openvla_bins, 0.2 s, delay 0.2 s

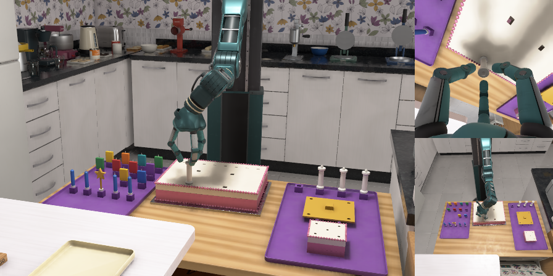R -55 62 1524, -1 96 29, 98 7 -19, 36, tips 0 -27 152, 23 13 152, -22 13 152. Base. Camera 653, 1 -96 -29

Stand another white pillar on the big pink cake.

159 124 132 128 114 124 63 128 128 128 128 128 128 128 128 128 128 128 128
